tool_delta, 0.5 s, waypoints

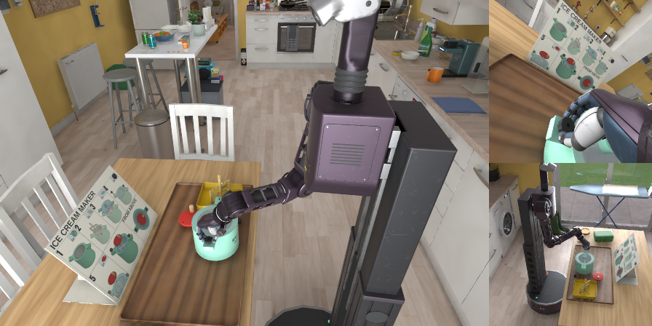R -138 800 734, -1 100 -1, -92 -1 40, 20, tips 12 21 104, 20 54 105, 5 55 105, -8 35 47, -18 35 43. Base. Camera 956, -1 56 83, 100 2 0

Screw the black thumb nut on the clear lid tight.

R499499500499499523485t502512497i499497499m500496498r499501500l500500499 B500500500
